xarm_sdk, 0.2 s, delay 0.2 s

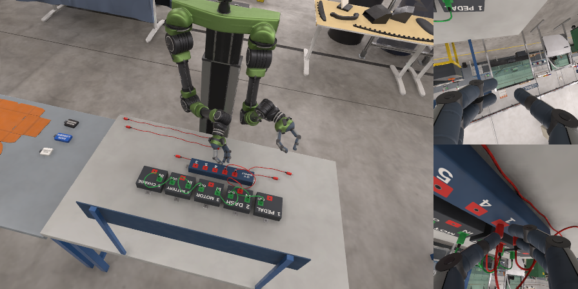R 530 161 89, 48 43 -76, -79 59 -16, 16, tips 0 -16 144, 12 12 144, -12 22 147. L 542 452 325, 88 36 -30, -26 91 33, 23, tips 0 20 145, 12 -20 147, -12 -20 147. Base. Camera 1325 208 1203, -63 -8 -78, -22 97 8
right.set_servo_cartesian([530.2, 160.8, 89.3, -168.1, 38.8, -119.3])
right.set_gripper_position(106)
right.move_thumb(0.0, -16.0, 144.2)
right.move_index(11.5, 11.9, 144.4)
right.move_middle(-11.5, 21.6, 147.4)
left.set_servo_cartesian([541.8, 451.8, 324.8, 132.4, 63.1, 151.4])
left.set_gripper_position(155)
left.move_thumb(0.0, 20.3, 145.2)
left.move_index(11.5, -19.7, 146.9)
left.move_middle(-11.5, -19.8, 146.8)
base.move(0.0, 0.0, 0.0)

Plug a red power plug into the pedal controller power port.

right.set_servo_cartesian([516.2, 97.7, 150.6, -160.3, 43.2, -117.1])
right.set_gripper_position(148)
right.move_thumb(0.0, -19.2, 145.6)
right.move_index(11.5, 18.6, 145.8)
right.move_middle(-11.5, 20.2, 147.1)
left.set_servo_cartesian([520.7, 470.0, 277.3, 112.0, 44.7, 136.0])
left.set_gripper_position(153)
left.move_thumb(0.0, 20.5, 144.6)
left.move_index(11.5, -19.6, 147.0)
left.move_middle(-11.5, -20.2, 146.6)
base.move(0.0, 0.2, 0.0)
